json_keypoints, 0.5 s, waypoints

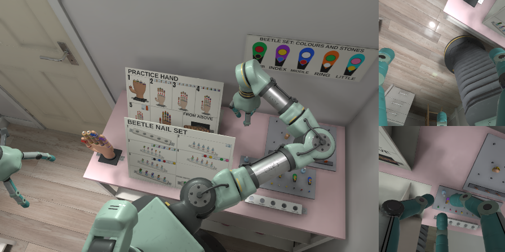R 183 -581 230, -4 1 -100, -94 -34 3, 28, tips 0 -22 147, 19 11 147, -19 11 147. L 441 99 397, 0 0 -100, 0 -100 0, 142, tips 0 82 147, 71 -41 147, -71 -41 147. Base. Camera -131 -108 1149, 41 -28 -87, -68 -73 -8
{"right": {"points": [187.9, -581.3, 349.9, 205.9, -572.3, 229.2, 161.1, -588.8, 230.7], "thumb": [0.0, -21.9, 146.5], "index": [18.7, 11.0, 146.5], "middle": [-18.9, 11.3, 147.0]}, "left": {"points": [440.9, 98.7, 517.4, 440.9, 17.8, 397.3, 440.7, 179.9, 397.4], "thumb": [0.0, 82.0, 146.6], "index": [71.1, -41.1, 146.5], "middle": [-71.1, -41.0, 146.5]}, "base": [0.0, 0.0, 0.000]}

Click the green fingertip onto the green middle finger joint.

{"right": {"points": [29.9, -711.0, 260.5, 51.8, -717.6, 140.3, 6.0, -704.0, 140.7], "thumb": [0.0, -22.0, 146.5], "index": [18.6, 11.2, 147.0], "middle": [-19.2, 11.1, 147.0]}, "left": {"points": [441.3, 98.5, 517.7, 441.1, 17.6, 397.5, 441.0, 179.7, 397.8]}, "base": [-0.1, 0.0, 0.000]}
